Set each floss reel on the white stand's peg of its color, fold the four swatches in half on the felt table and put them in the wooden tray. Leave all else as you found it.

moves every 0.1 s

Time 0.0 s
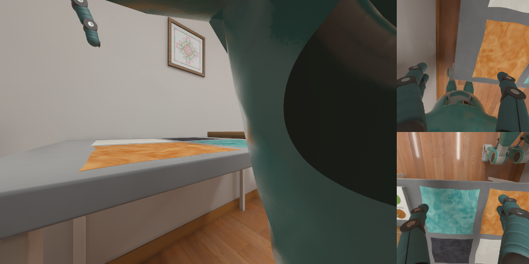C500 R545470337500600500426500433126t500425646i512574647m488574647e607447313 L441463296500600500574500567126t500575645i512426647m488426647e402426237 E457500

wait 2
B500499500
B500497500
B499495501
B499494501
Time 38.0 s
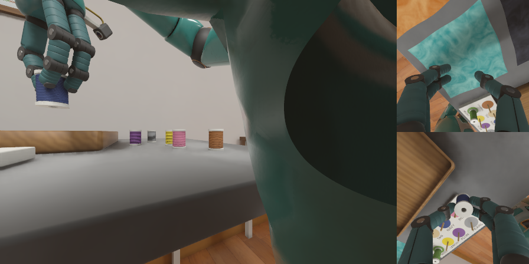C499 R447483293501600500595499468023t500479645i512520646m488519646e502445338 L336482235499600500515500599043t500531645i512470646m488470647e375453177 E457500

R462501470
R463501470
R466501472
R471501476
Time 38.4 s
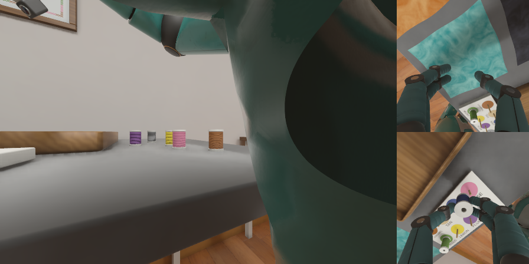C499 R431484280501600500595499468023t500479645i512520646m488519646e486443326 L336482235499600500515500599043t500531645i512470646m488470647e375453177 E457500

R476501481
R482502486501501501500
R489504491
R494503495
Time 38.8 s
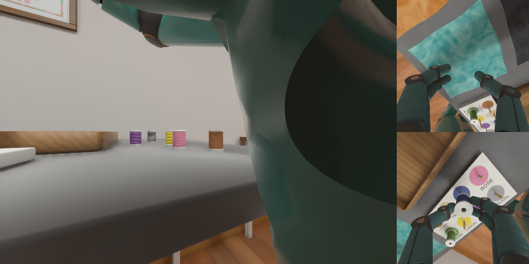C499 R423485274501600501595499467023t500479645i512520646m488519646e479443318 L336482235499600500515500599043t500531645i512470646m488470647e375453177 E457500

hold
hold
hold
R500501501
R500502501
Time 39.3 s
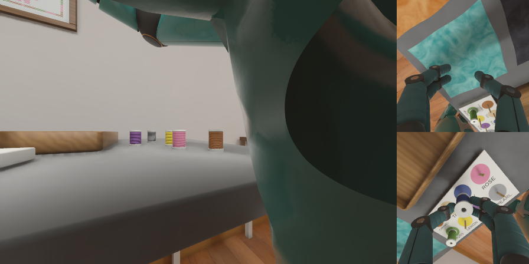C499 R422485273500600501594500467023t500479645i512520646m488519646e479443318 L336482235499600500515500599043t500531645i512470646m488470647e375453177 E457500

R500504501
R500504500
R500505500
R500505500
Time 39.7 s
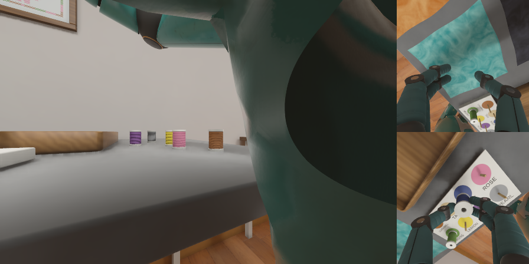C499 R422487273500600501594500467023t500479645i512520646m488519646e479444318 L336482235500600500515500599043t500531645i512470646m488470647e375453177 E457500

R500505500
R500505500
R500505500
R500505500
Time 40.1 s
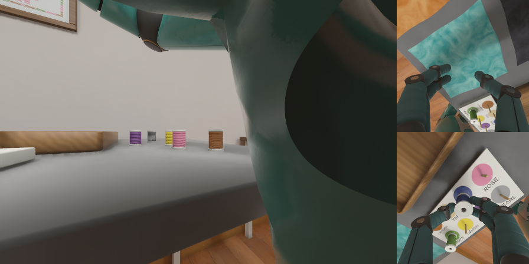C499 R422490273500600501594500467023t500479645i512520646m488519646e479446319 L336482235500600500515500599043t500531645i512470646m488470647e375453177 E457500

R500505500
R500505500
R500505500
R500505500
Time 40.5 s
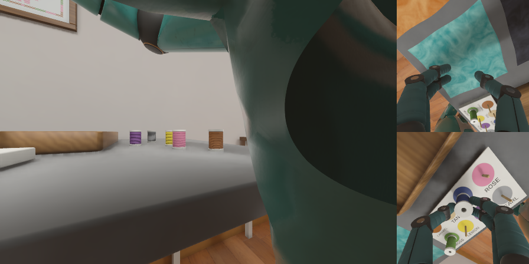C499 R422492273500600501594500467023t500479645i512520646m488519646e479447319 L336482235500600500515500599043t500531645i512470646m488470647e375453177 E457500

R500505500
R500505500
R500505500
R500505500
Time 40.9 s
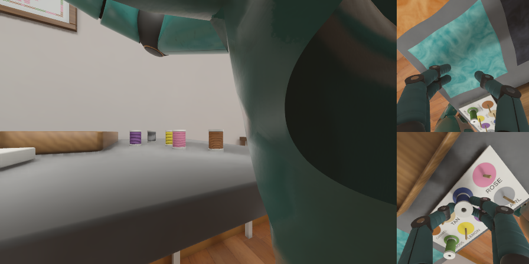C499 R422494273500600501594500467023t500479645i512520646m488519646e478448320 L336482235500600500515500599043t500531645i512470646m488470647e375453177 E457500

R500505500
R500505500
R500505500
R500504500
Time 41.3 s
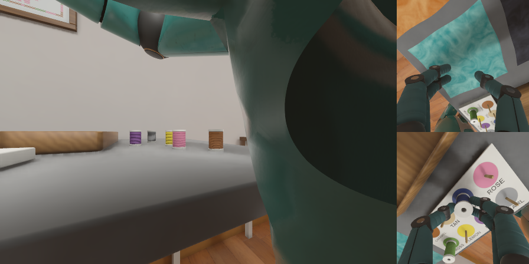C499 R422496273500600501594500467023t500479645i512520646m488519646e478449320 L336482235500600500515500599043t500531645i512470646m488470647e375453177 E457500

R500502500
R500502500
hold
R500501500
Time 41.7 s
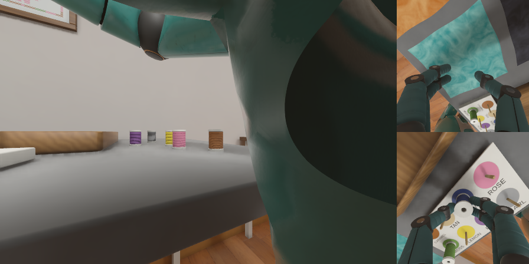C499 R422497273500600501594500467023t500479645i512520646m488519646e478449320 L336482235500600500515500599043t500531645i512470646m488470647e375453177 E457500

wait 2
Rt500505498i500496499m500496498
Rt500501500i500499500m500499500
Rt500499500i500501500m500502500
Rt500497500i500503500m500503500
Rt500496500i500504500m500504500
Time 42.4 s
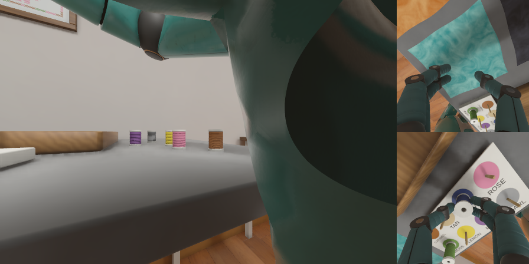C499 R422497273500600501594500467028t500477645i512522647m488521646e478449320 L336482235500600500515500599043t500531645i512470646m488470647e375453177 E457500

Rt500492500i500508500m500508500
Rt500494500i500506500
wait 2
Ri500501500
hold
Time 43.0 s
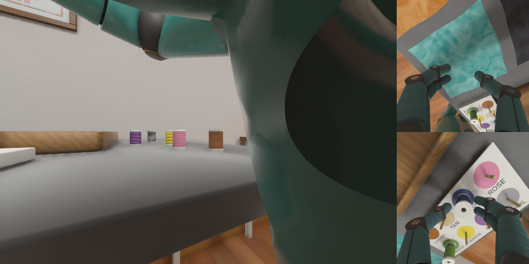C499 R422497273500600501594500467042t500470646i512528647m488529646e478450320 L336482235500600500515500599043t500531645i512470646m488470647e375453177 E457500

hold
R500494500t500495500i500505500m500505500
R500487500
R500480500
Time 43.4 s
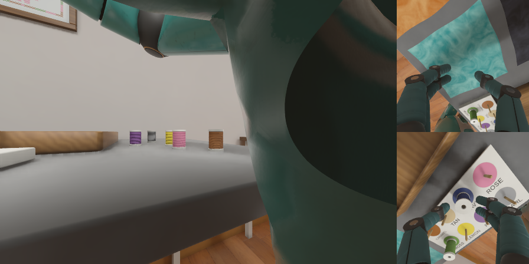C499 R422493273500600501594500467050t500466645i512532647m488532646e478448320 L336482235500600500515500599043t500531645i512470646m488470647e375453177 E457500

R501475502
R505474511
R510477522
R514487533
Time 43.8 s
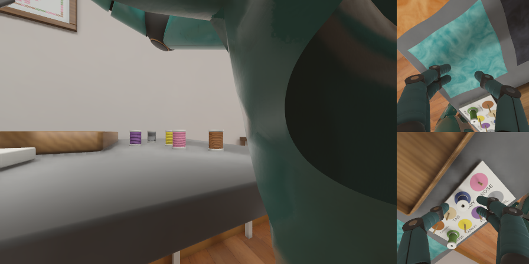C499 R424484278500600501594500467051t500465645i512533647m488533646e482443321 L336482235500600500515500599043t500531645i512470646m488470647e375453177 E457500

R517496540499499500500
R519501544
R519502544e532499524
R519501543e534491519
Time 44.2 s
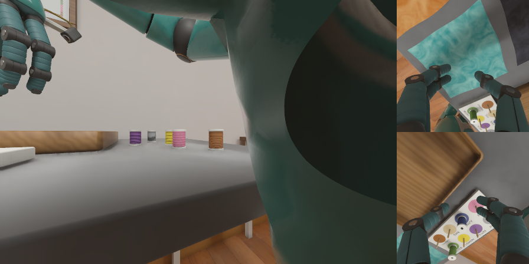C499 R433483299500600500595500468051t500465645i512533647m488533646e494444332 L336482235500600500515500599043t500531645i512470646m488470647e375453177 E457500

R519500542
R519501543
R518502543
R518501543
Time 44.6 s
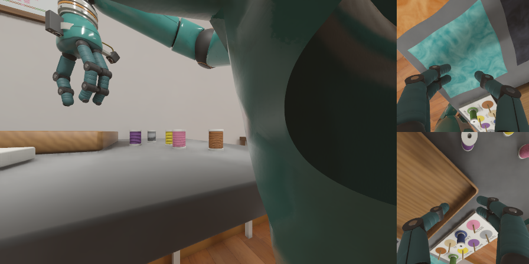C499 R441484317500600500595500468051t500465645i512533647m488533646e508445340 L336482235500600500515500599043t500531645i512470646m488470647e375453177 E457500

R519501543
R519501543
R519501543
R518501542
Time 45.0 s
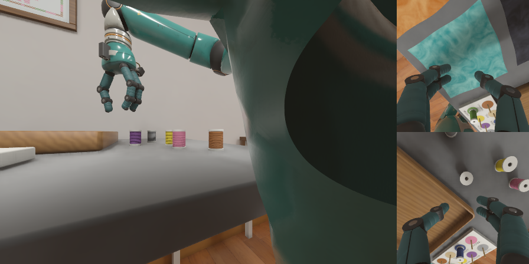C499 R450484336500600499595500468051t500465645i512533647m488533646e519448345 L336482235500600500515500599043t500531645i512470646m488470647e375453177 E457500

R518502543
R519501543e520501504
R519501542
R519501543
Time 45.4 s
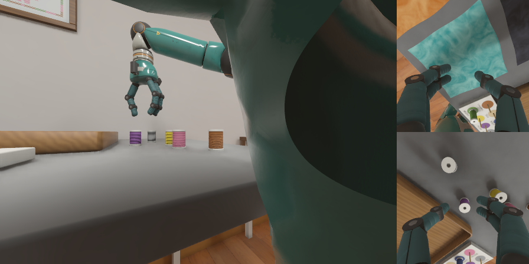C499 R458485354500600500595500468051t500465645i512533647m488533646e528449347 L336482234500600500515500599043t500531645i512470646m488470647e375453177 E457500

R518502543
R518501543
R519501543
R519501543
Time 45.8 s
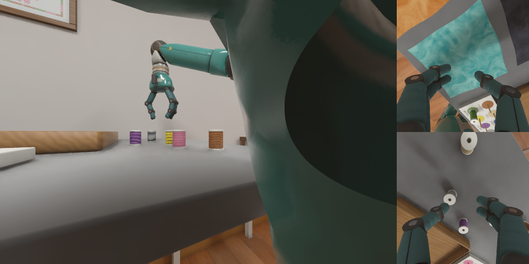C499 R467485373500600499595500468051t500465645i512533647m488533646e532451348 L336482235499600500515500599043t500531645i512470646m488470647e375453177 E457500

R518501542
R517501541501499500500
R516501538
R514502532
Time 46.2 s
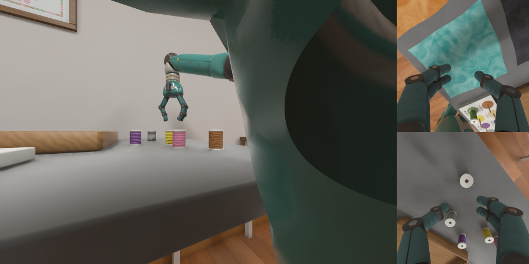C499 R474486390500600499595500469051t500465645i512533647m488533646e530452348 L336482235499600500515500599043t500531645i512470646m488470647e375453177 E457500

R512503526
R508506518
R504509510
R501507504
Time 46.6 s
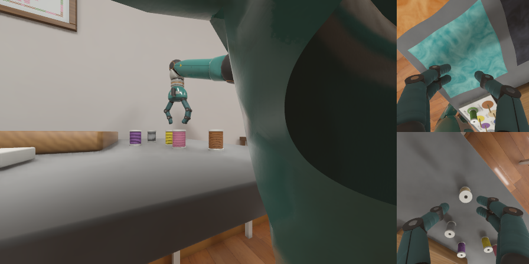C499 R477489397500600500595500469051t500465645i512533647m488533646e528453348 L336482235499600500515500599043t500531645i512470646m488470647e375453177 E457500

hold
hold
R500502500t500504500i500497500m500497500
R501506500t500503500i500498500m500498500
R501510500t500503500i500497500m500497500
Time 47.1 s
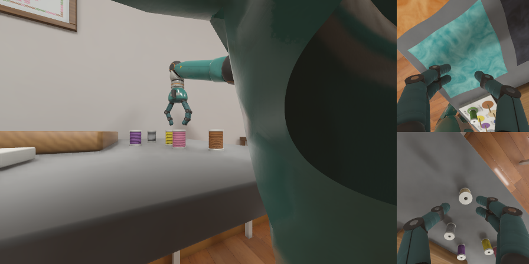C499 R477490397500600500595500469047t500468646i512532647m488532646e529454349 L336482235500600500515500599043t500531645i512470646m488470647e375453177 E457500

R501512501t500504500i500497500m500497500
R502515501t500501500i500499500m500499500
R502518500
R501517500
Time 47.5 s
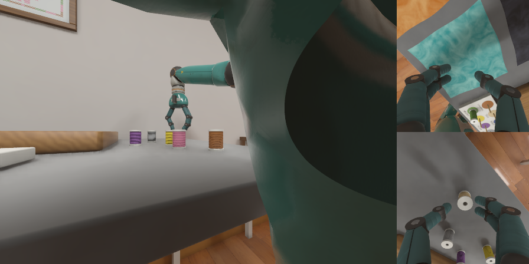C499 R478497398500600500595500469044t500470646i512530647m488530646e532457350 L336482235500600500515500599043t500531645i512470646m488470647e375453177 E457500

R500514500
R500511500
R500508500
hold
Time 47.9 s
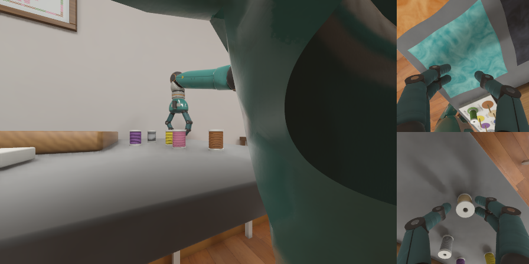C499 R478502398500600500595500469044t500469646i512530647m488530646e533459350 L336482235500600500515500599043t500531645i512470646m488470647e375453177 E457500

R500501500
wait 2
Rt500505500i500495500m500495500
hold
Rt500505500i500495500m500495500
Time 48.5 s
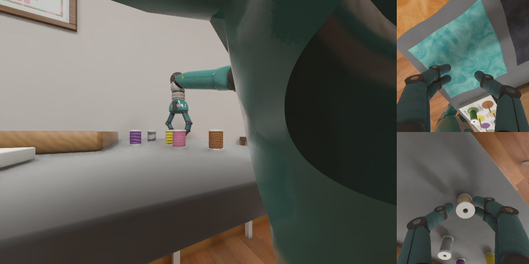C499 R478502398500600500595500469036t500473646i512526647m488526646e533459350 L336482235500600500515500599043t500531645i512470646m488470647e375453177 E457500

Rt500505500i500495500m500495500
Rt500505500i500495500m500495500
Rt500505500i500495500m500495500
Rt500505500i500495500m500495500
Rt500501500i500495500m500495500
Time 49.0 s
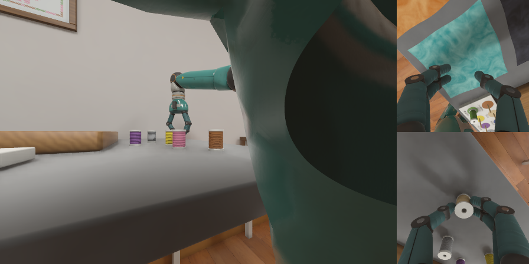C499 R478502398500600500595500469025t500479646i512521647m488521647e533459350 L336482235500600500515500599043t500531645i512470646m488470647e375453177 E457500

Rt500503499i500498499m500498499
Rt500508497i500495498m500496498
Rt500512495i500493497m500493497
hold
Ri500492498m500492498
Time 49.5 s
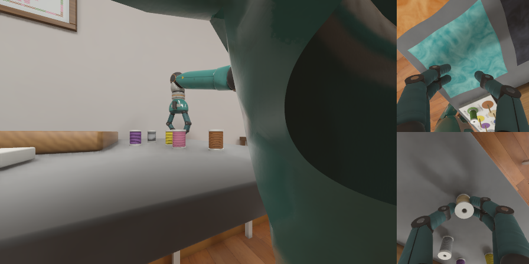C499 R478502398500600500595500469023t500480645i512520646m488520646e533459350 L336482235500600500515500599043t500531645i512470646m488470647e375453177 E457500

Rt500510497
hold
hold
R500494500
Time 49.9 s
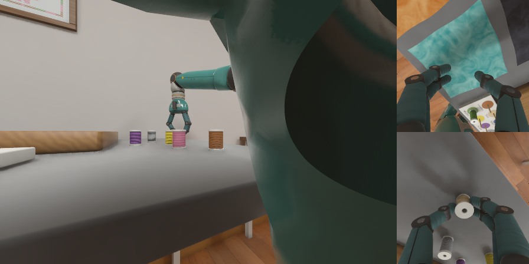C499 R478502398500600500595500469023t500480645i512520647m488520646e533459350 L336482235500600500515500599043t500531645i512470646m488470647e375453177 E457500

R500486500
R500478500
R500472500
R498465497e489481494
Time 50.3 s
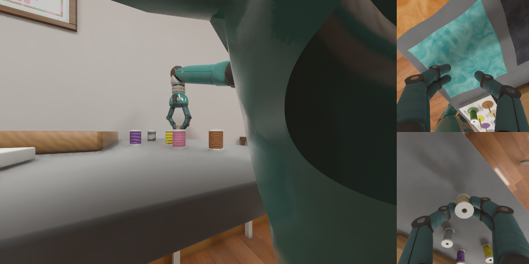C499 R478495398500600500595500469023t500480645i512520647m488520646e531456349 L336482235499600500515500599043t500531645i512470646m488470647e375453177 E457500

R495462492
R489471479
R482485465
R478494458e506492498
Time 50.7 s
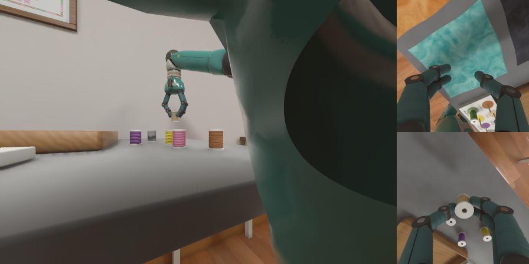C499 R473481389500600500595500469023t500480645i512520647m488520646e529449347 L336482235499600500515500599043t500531645i512470646m488470647e375453178 E457500

R476499456e505492497
R476500456499501500500
R476501456
R476501456
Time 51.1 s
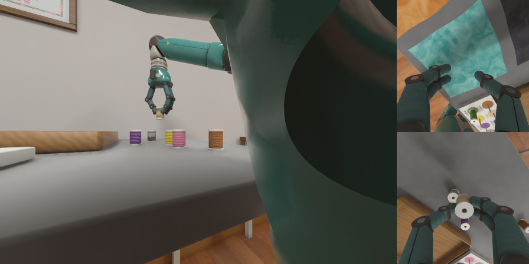C499 R463481370500600500595500468023t500480645i512520647m488520646e529447346 L336482235500600500515500599043t500531645i512470646m488470647e375453177 E457500

R477500456
R477500455
R477500456
R476500457e481492493
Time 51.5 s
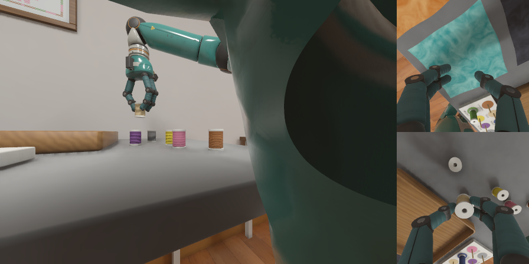C499 R454481353500600500595500468023t500480645i512520647m488520646e523446345 L336482235500600500515500599043t500531645i512470646m488470647e375453177 E457500

R476500456e479492492
R477500456
R476501456
R476500456
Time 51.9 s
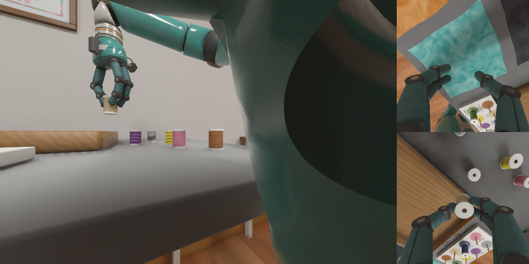C499 R442481331500600500595500468023t500480645i512520647m488520646e513443341 L336482235499600500515500599043t500531645i512470646m488470647e375453177 E457500

R476500457
R477500457
R477500456
R476500456
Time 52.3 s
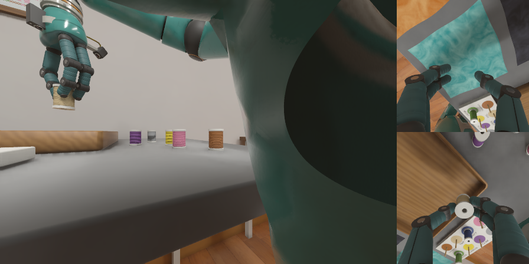C499 R432481312500600500595500468023t500480645i512520647m488520646e500441335 L336482235499600500515500599043t500531645i512470646m488470647e375453177 E457500

R476500456e471493477
R477501457
R477500456
R476501457
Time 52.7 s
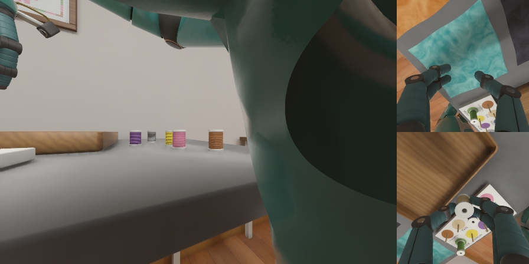C499 R422481295500600500595500468023t500480645i512520647m488520646e487440324 L336482235499600500515500599043t500531645i512470646m488470647e375453177 E457500

R476500456
R478500458
R479500461
R482500467
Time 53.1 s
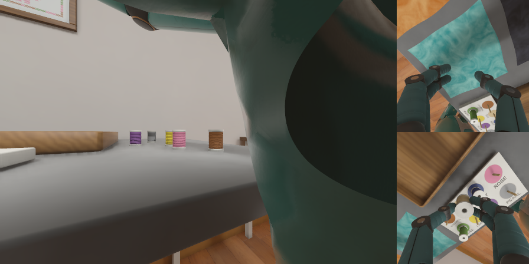C499 R411481275501600500595499468023t500480645i512520647m488520646e475439309 L336482235499600500515500599043t500531645i512470646m488470647e375453177 E457500

R485501473
R490504481
R494506488
R497504495500500501500
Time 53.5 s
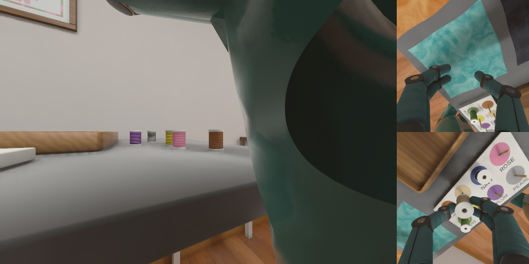C499 R407482266501600500595499468023t500480645i512520647m488520646e470440301 L336482235499600500515500599043t500531645i512470646m488470647e375453177 E457500

Ri500491497
R500500500
hold
R500501500
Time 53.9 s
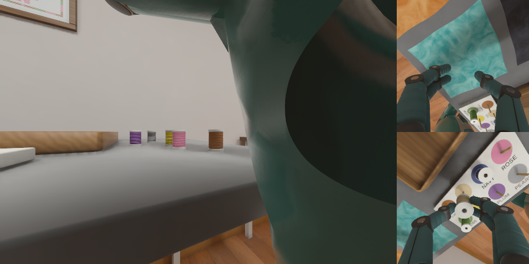C499 R406483265500600500595500468023t500480645i512520646m488520646e470440301 L336482235499600500515500599043t500531645i512470646m488470647e375453177 E457500

R500502501
R500504501
R501505501
R501505500
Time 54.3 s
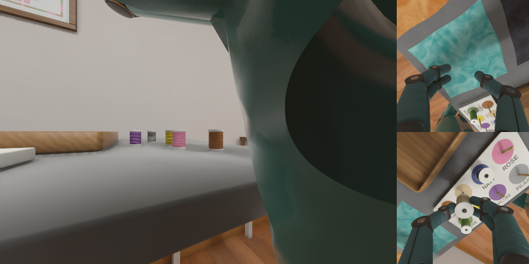C499 R406485266500600500595500468023t500480645i512520646m488520646e470441302 L336482235500600500515500599043t500531645i512470646m488470647e375453177 E457500

R500505500
R500505500
R500506500
R500506500
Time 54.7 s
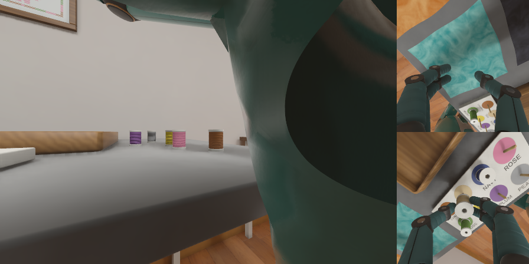C499 R406487266500600500595500468023t500480645i512520646m488520646e470442302 L336482235500600500515500599043t500531645i512470646m488470647e375453177 E457500

R500505500
R500505500
R500505500
R500505500
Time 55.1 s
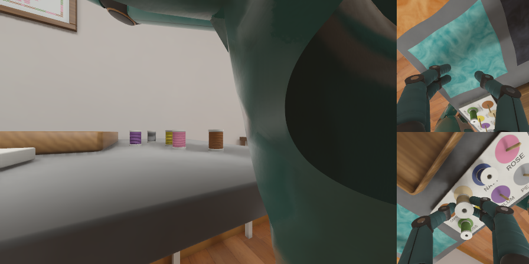C499 R406489266500600500595500468023t500480645i512520646m488520646e470443303 L336482235500600500515500599043t500531645i512470646m488470647e375453177 E457500

R500505500
R500505500
R500505500
R500505500
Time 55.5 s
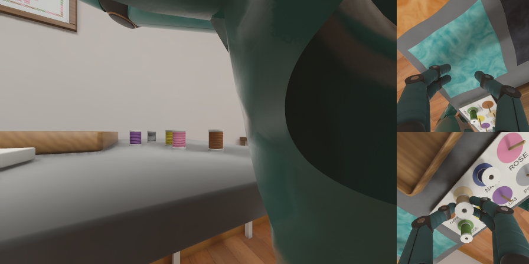C499 R406491266500600500595500468023t500480645i512520646m488520646e470444304 L336482235500600500515500599043t500531645i512470646m488470647e375453177 E457500

R500505500
R500505500
R500505500
R500505500
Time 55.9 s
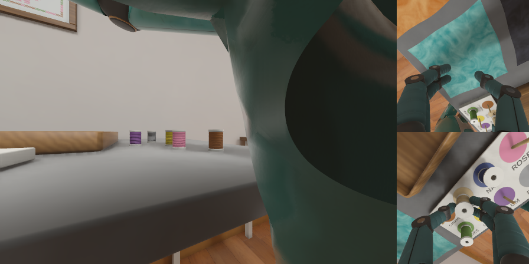C499 R406493266500600500595500468023t500480645i512520646m488520646e469445304 L336482235500600500515500599043t500531645i512470646m488470647e375453177 E457500

R500505500
R500505500
R500505500
R500505500
